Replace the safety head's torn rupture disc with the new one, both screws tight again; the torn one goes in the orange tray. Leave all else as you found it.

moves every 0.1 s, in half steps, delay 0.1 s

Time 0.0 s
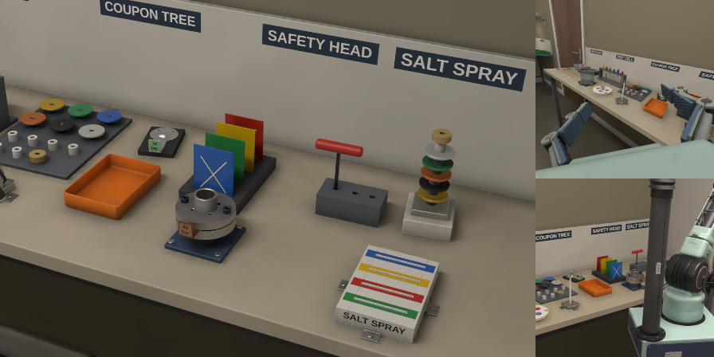C531 R400642469478506597589460523138e413550401

hold
B503499503
B512496512
B523492525
B534488536
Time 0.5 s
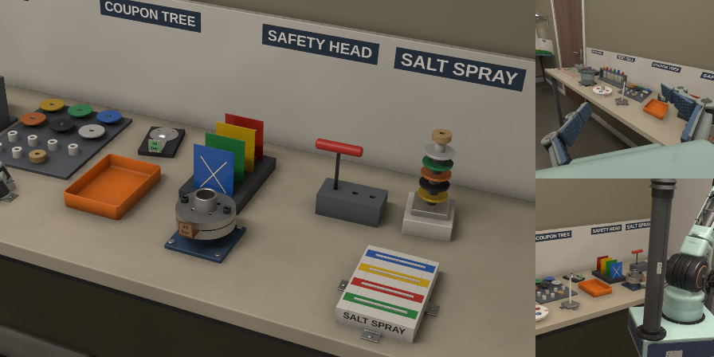C531 R402642472474506596588460526138e418550405

B544485546
B552483554
B557482559
B560481563
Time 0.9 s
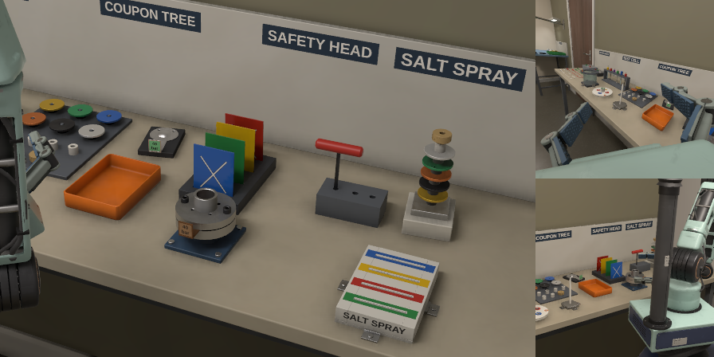C531 R411642487462506592584460538138e432550419

B562481565
B560482563
B555483558
B548485551
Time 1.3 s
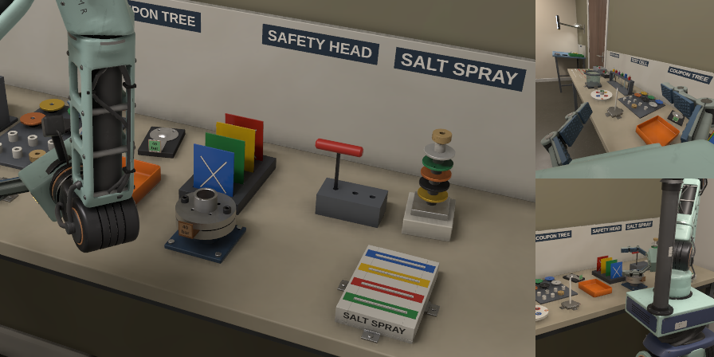C531 R419642510444506583575460553138e453550448

B540487543
B530490533
B520493521
B509497509
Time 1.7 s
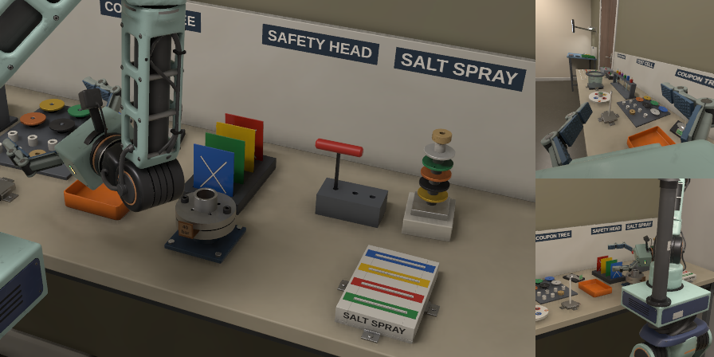C531 R421642526434506575567460562138e464550472

hold
hold
hold
hold
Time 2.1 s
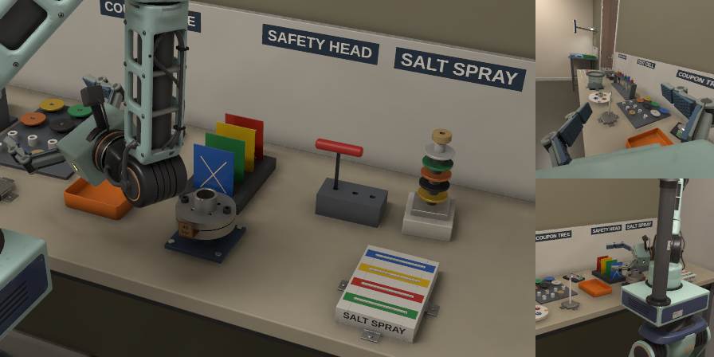C531 R421642526434506575567460562138e464550472

hold
hold
R500504500
R500516500e500516500
R500532500e498532499
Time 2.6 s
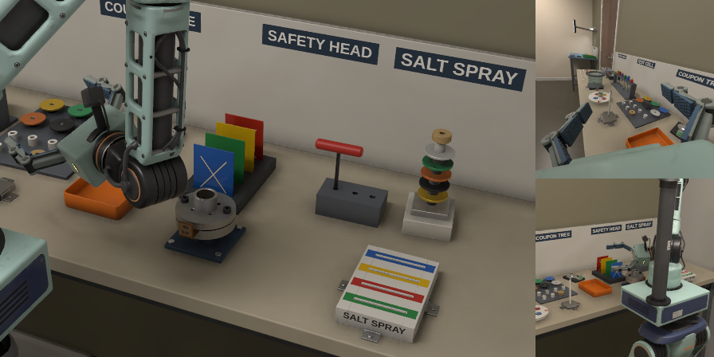C531 R421644526434506575567460562138e465552472

R500544500e502546501
R500550500e508550502
R500548500e506548501
R500540500e498540499
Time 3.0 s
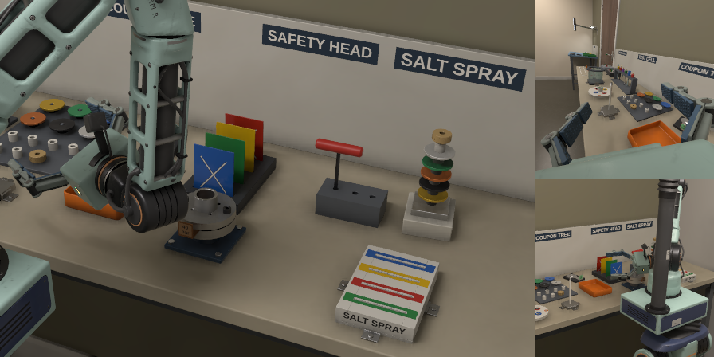C531 R421654526434506575567460562138e466562473

R500528500e488528497
R500512500e488512497
hold
hold
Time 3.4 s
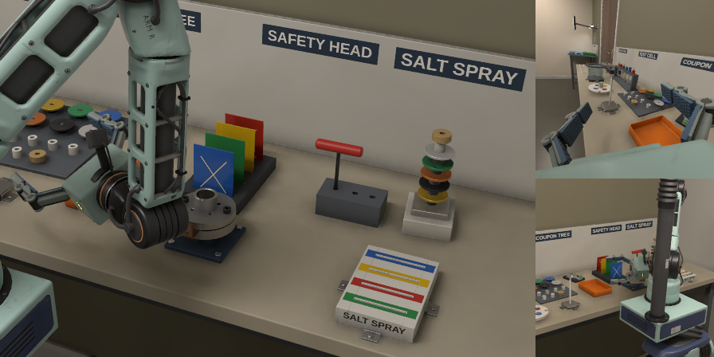C531 R421658526434506575567460562138e464566472

hold
hold
R511498502497494498470
R523496505491488495500
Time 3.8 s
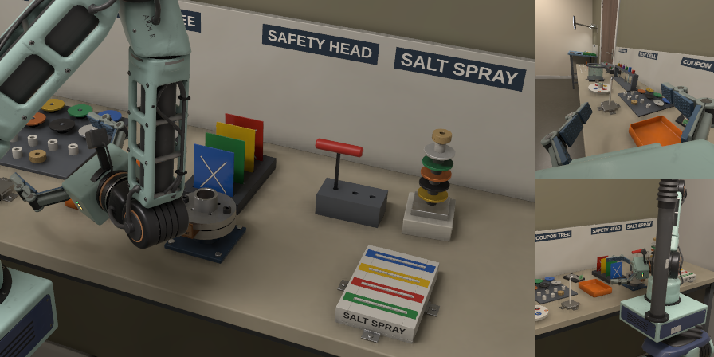C531 R421658526434507575567460563138e465566472

R541490509483476490500
R558484512477468484500
R577480516474460477500
R584480516474454473500
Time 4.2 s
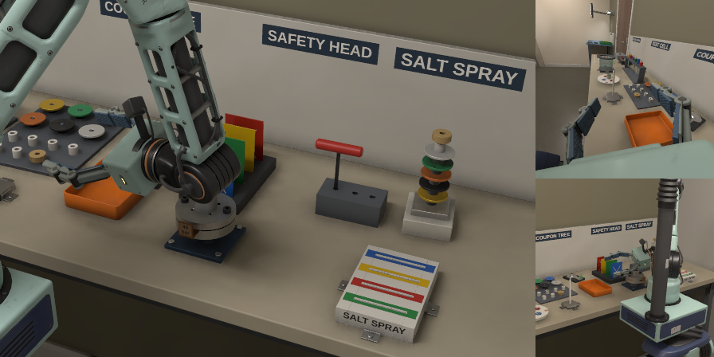C531 R434655528420527554544465583108e454558474

R590478517474454470500
R592480518476454467500
R589484519481454465500
R592490518487456464500
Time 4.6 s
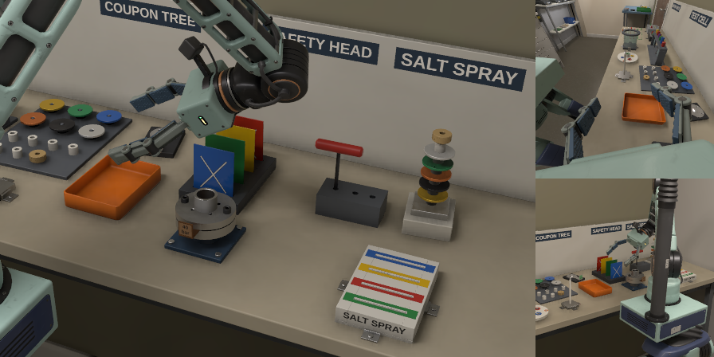C531 R452651532417552521508475596108e452559480

R593496517491456462500
R596500516494454459500
R596504519499456460500
R596506519502456459500
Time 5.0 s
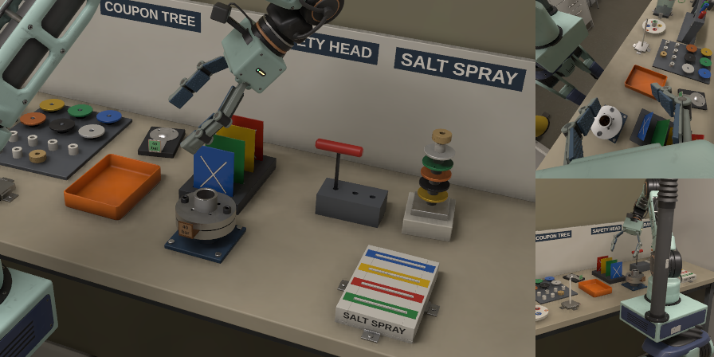C531 R476650536437577488465486593108e455568492

R601504519507454458500
R601504522513454459500
R607504521519454460500
R609504522523454462500
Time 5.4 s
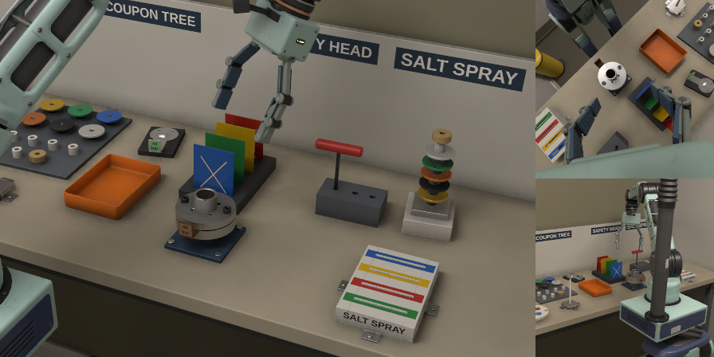C531 R495650541466592480437494577108e455571497

R610504523526452465500
R609504524529452468500
R600504521525456478500
R586504517520462486500
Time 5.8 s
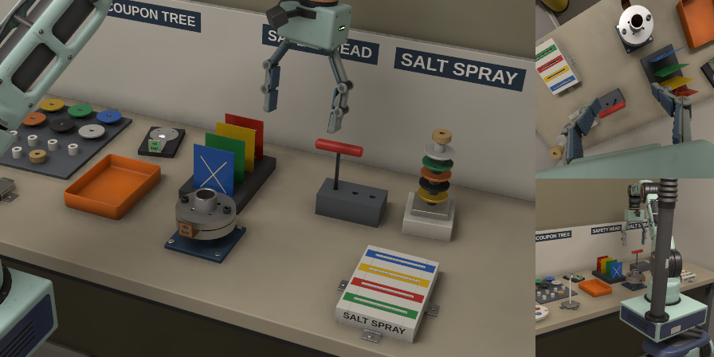C531 R519650546494600492414499550108e456571495

R563506512514472492500
R538504507508482495500
R517502503
hold
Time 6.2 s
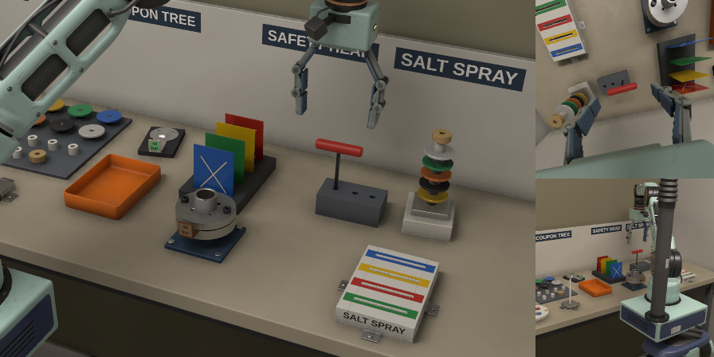C531 R531650548500600500406500533108e462575493

hold
R500500500
hold
R500502500
hold
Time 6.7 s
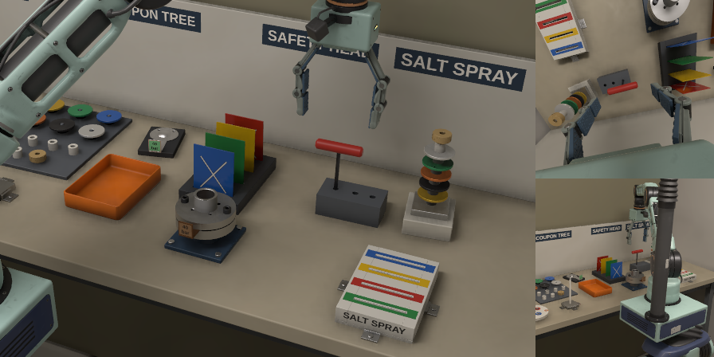C531 R531650548500600500406500533108e463576494

hold
R503506499
R505514499
R505526499499500502500
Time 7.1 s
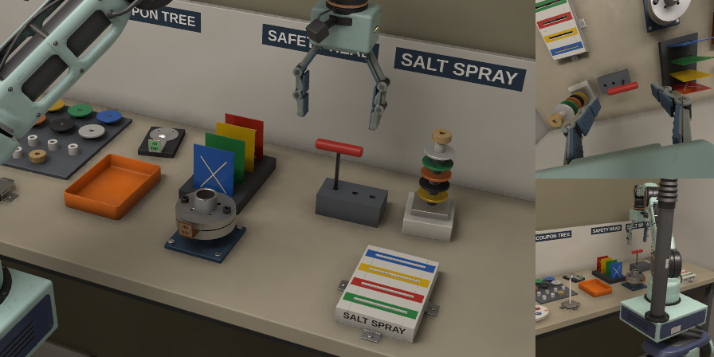C531 R532651548500600500406500533108e463576494

R505534499
R505542499
R503542499
R501540498
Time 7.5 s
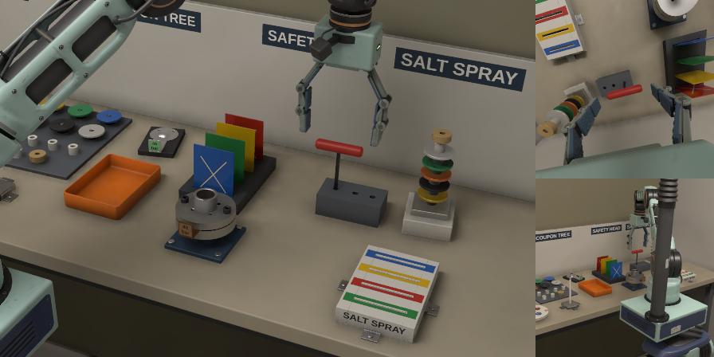C531 R533659548499600500406499533108e464578494

R500534500
R500524500
R500514500
R500506500
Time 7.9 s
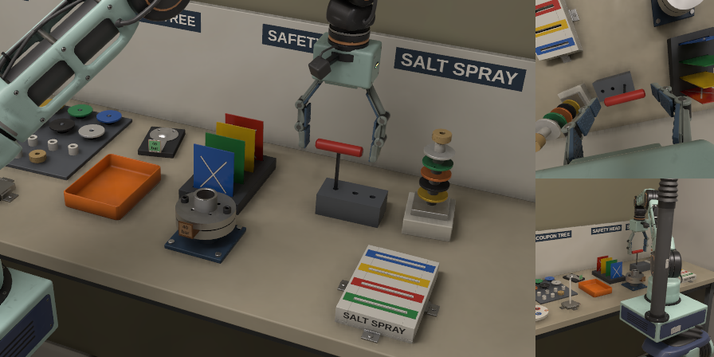C531 R533666548499600500406500533108e465580495

R500502500
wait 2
R500500500500498500460
R500500500500498500460
R500500500500500500460
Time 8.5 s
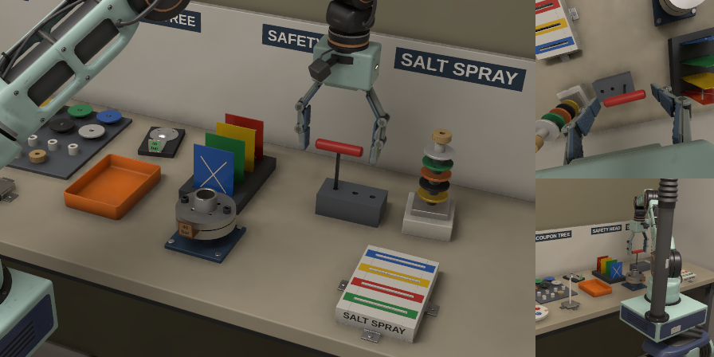C531 R533666548500600500405500533102e465580495

R500500500500500500460
R500500500500500500460
R500500500500500500460
R500500500500500500490
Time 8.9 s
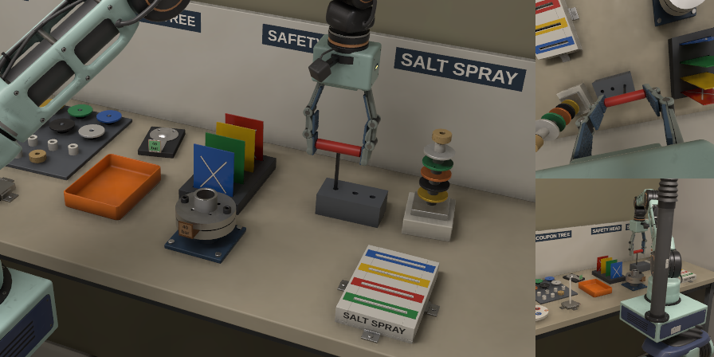C531 R533666548500600500405500533078e465580495

R500500500500500500490
R500500500500500500490
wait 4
R500496500
R500492500
R500484500
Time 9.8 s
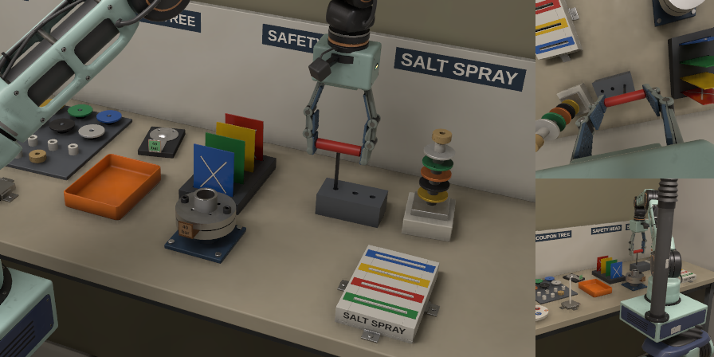C531 R533666548500600500405500533078e465580495

R500478500
R500472500
R500470500
R500472500
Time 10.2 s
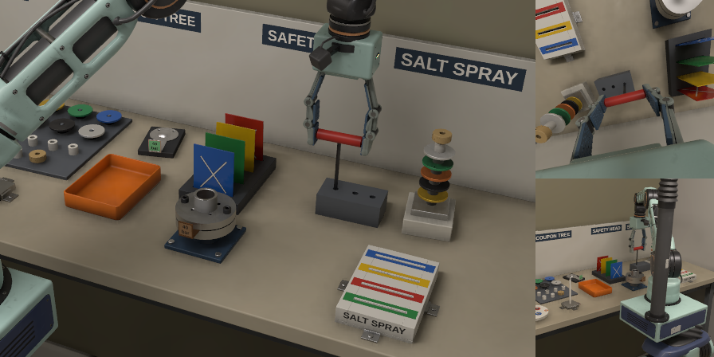C531 R533660548500600500405500533078e465578494

R500476500
R500482500
R500490500
R500496500
